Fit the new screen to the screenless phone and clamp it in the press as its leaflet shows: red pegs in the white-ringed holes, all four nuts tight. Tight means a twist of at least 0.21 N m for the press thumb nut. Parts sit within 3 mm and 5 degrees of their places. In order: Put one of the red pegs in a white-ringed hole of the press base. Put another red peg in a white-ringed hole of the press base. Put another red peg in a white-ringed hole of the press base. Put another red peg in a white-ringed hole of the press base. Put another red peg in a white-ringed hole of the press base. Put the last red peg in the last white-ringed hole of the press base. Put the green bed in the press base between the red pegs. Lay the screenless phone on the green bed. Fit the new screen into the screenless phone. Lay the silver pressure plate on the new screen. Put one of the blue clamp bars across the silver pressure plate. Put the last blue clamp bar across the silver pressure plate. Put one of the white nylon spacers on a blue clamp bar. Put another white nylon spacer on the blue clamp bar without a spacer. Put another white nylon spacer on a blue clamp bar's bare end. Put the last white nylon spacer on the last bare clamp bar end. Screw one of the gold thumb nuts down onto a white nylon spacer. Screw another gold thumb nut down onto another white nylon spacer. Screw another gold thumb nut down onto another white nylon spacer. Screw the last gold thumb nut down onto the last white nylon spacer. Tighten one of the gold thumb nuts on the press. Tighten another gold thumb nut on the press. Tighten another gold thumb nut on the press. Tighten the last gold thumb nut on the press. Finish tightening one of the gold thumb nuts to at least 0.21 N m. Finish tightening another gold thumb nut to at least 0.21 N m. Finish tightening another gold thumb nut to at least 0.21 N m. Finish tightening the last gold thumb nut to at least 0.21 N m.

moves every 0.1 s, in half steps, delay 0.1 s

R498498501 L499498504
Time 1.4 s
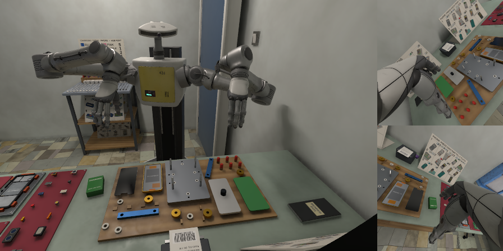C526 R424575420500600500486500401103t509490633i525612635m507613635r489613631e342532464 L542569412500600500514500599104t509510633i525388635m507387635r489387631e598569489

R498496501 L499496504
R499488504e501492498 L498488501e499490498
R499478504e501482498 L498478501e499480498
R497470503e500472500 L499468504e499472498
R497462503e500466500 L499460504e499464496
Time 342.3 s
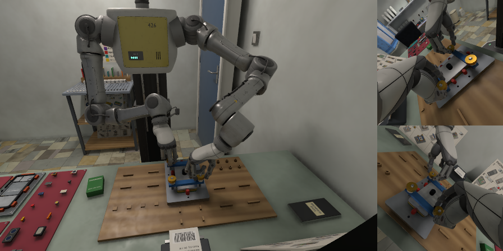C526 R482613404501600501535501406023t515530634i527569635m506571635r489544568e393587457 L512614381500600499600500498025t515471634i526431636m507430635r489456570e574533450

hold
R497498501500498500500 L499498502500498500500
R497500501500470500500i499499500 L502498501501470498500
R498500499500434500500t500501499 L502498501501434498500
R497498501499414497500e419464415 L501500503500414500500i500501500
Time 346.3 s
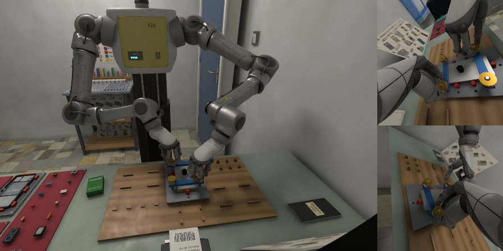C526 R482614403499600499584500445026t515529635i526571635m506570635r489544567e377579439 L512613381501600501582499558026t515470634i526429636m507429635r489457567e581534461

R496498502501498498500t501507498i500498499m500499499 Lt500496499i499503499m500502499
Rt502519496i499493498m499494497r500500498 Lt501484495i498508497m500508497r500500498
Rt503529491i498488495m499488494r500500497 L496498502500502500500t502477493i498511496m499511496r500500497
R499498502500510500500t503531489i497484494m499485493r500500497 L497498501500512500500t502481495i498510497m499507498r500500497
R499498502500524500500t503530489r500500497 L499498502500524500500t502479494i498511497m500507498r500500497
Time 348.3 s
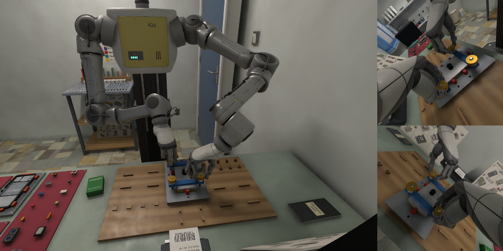C526 R482614404500600500536500407024t515529634i527569635m507570636r489545561e392587456 L512613380500600500600500499024t515470634i525429635m506432634r489454561e575529448

Rt500499500i500502500m500502499 Li500499500
Lm500499500
Rm500501500 Lt500499499
Li500501500
L499498502499470497500
L499498502499434497500m500501500
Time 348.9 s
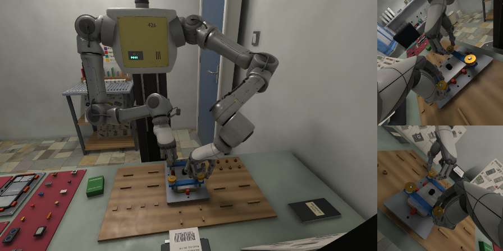C526 R482614403500600500534500406027t515528634i527571635m507572635r489545561e393587457 L512614381500600500600500497026t515470634i525428635m506429634r489454561e574529448

L501498503498414499500
L500498504497412501500t500501500i501500500m501499501r500502505
Rr500500501 L497496505498436503500t500502501m501502501r500502510
Ri499500500r500499505 L496496502496468502500t500495500i500504499m500502500
Rt500501500r500499506 Lt501483496i499510498m500508497r500500502
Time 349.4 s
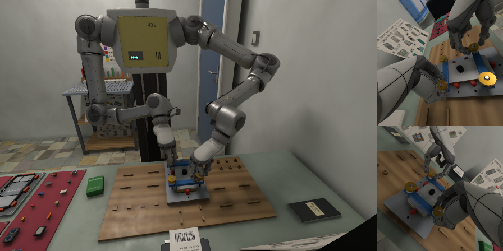C526 R482613404500600500534500406027t515528634i527571635m507572635r489545562e393587457 L512613381500600501582499557027t515471634i525428636m507429635r489456566e581532460

Rr500499506 Lt502474491i498513496m499511495r500500497
Rr500499505 Lt501481494i499509497m500508497
L496498502t502479494i499512497m500509497r500500497
L497498501500510500500t501479494r500500497
Rt500501500 L496498502500522500500t502478492i498513496m499510496
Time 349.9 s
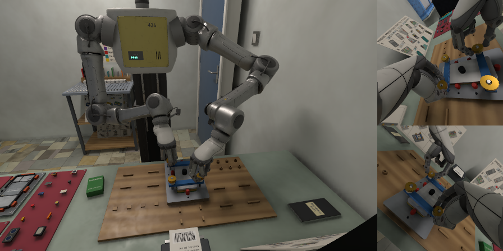C526 R482614403500600500534500406027t515528634i526572635m507572635r489543570e393587457 L513613381500600500579500561021t516468634i526430635m507431635r489457567e582534462

L496498502500530500500t502474491i497514496m499511496r500499497
L496498502500534500500t503471489i497516495m499512495r500499497
L498498503501534498500t503471489
L498498503503534499500t502471489i498517494m500510496r500499498
L497498505503534499500t502472489m501509496
